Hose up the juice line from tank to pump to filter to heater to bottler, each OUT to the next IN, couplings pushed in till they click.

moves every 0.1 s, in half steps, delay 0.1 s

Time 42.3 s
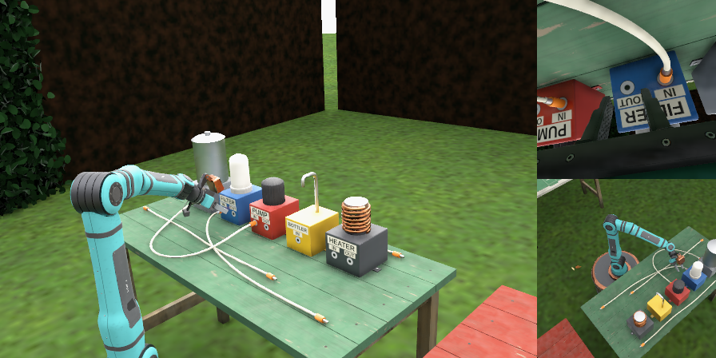C519 R442700720561566543442500582040

R570480348500542500500
R572482348499542502500
R571484348497542501500
R573486346497542501500
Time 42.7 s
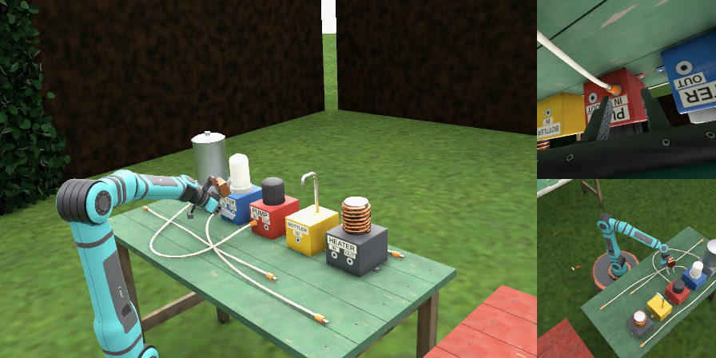C519 R453697698569566530460499592040

R574488348498542499500
R575490347498542499500
R574488348500540500500
R574490348500540500500
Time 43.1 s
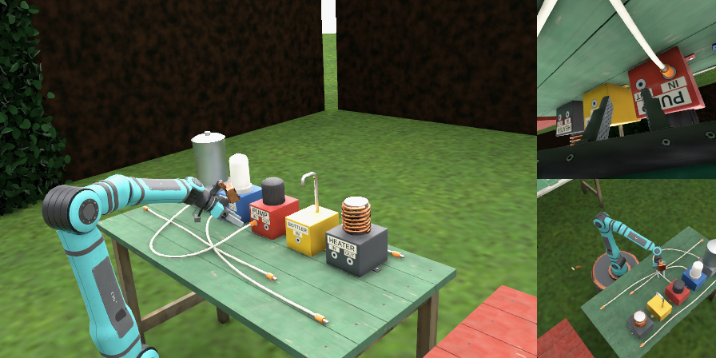C519 R464695675573567515480500598040

R573490347500540500500
R571494348498542500500
R571494349498542500500
R569496348498542500500
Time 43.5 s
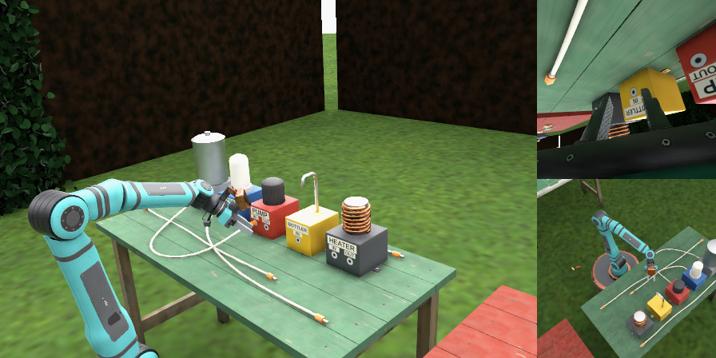C519 R475694653574567500500499600040

R569496348498542500500
R570498347498542500500
R568498347500542500500
R569500348500542500500
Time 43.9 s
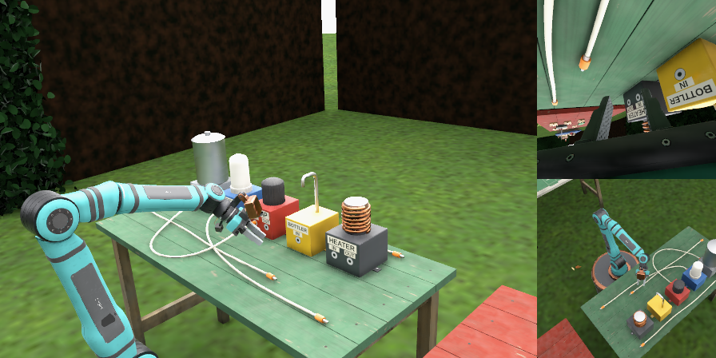C519 R485694631572568484521500598040

R568502347499542498500
R567504347497542499500
R567506347497542499500
R565508348498542501500
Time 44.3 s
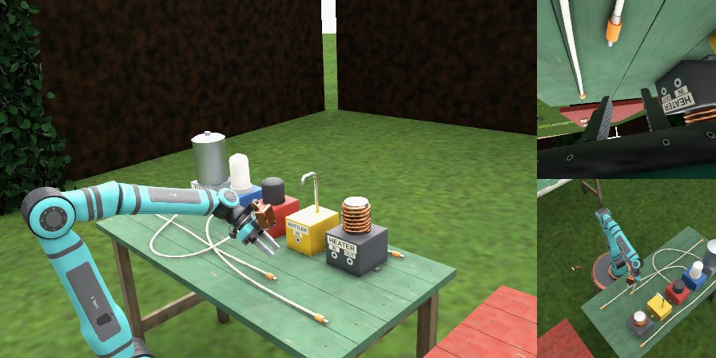C519 R496694608567568470541499591040

R565508347500542500500
R564510349500542500500
R563512348499540498500
R558514360497536500500
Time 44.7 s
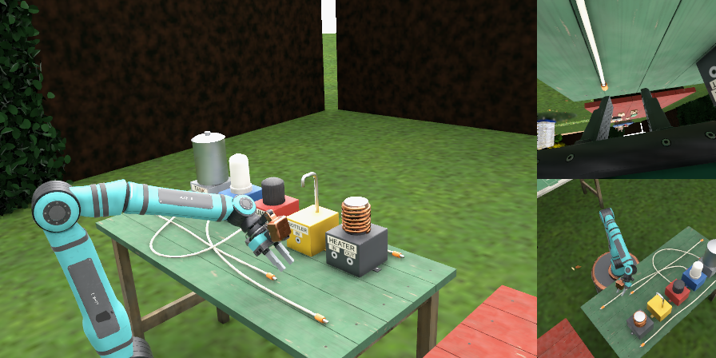C519 R505696586559568457560500580040

R550514376497532500500
R537510407
R523504444500514500500
hold
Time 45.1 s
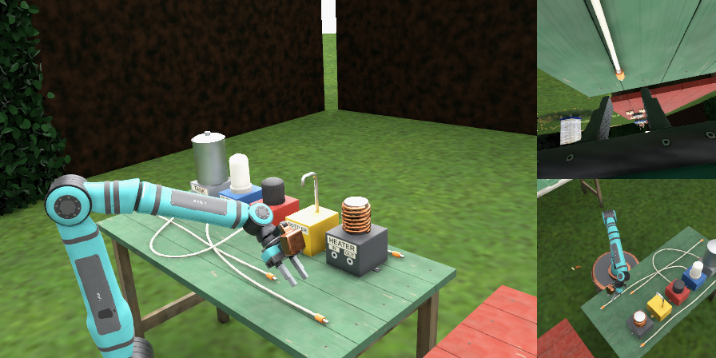C519 R513698567550568447572500569040

hold
hold
R499498499
hold
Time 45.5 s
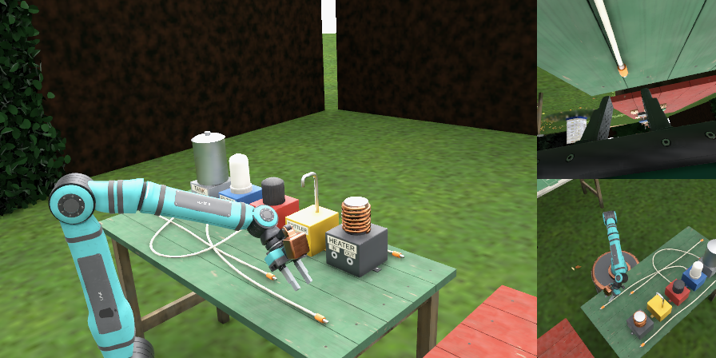C519 R515699563549568446574500567040

hold
R497498500
R496498502
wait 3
R498502496499500499496
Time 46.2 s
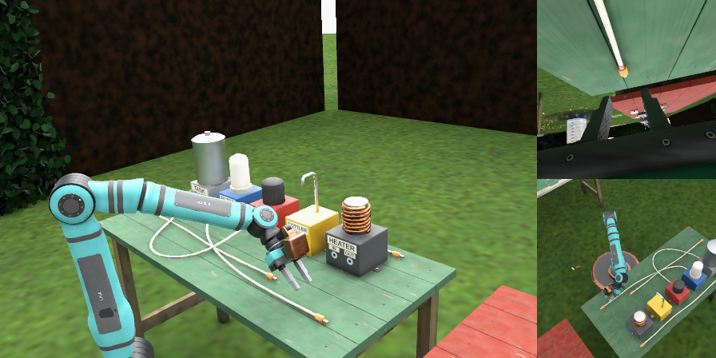C519 R515699564549568446574500567040

R512518481
R526538462
R541562443
R548578435500502500500
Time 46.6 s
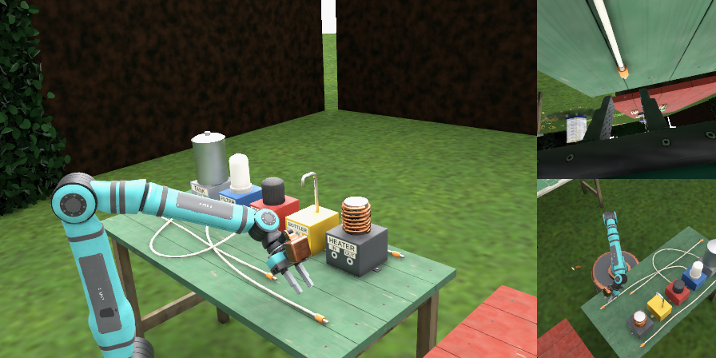C519 R517702561549568445574500567036

R542580441
R533574451
R521558468499502499500
R510542480
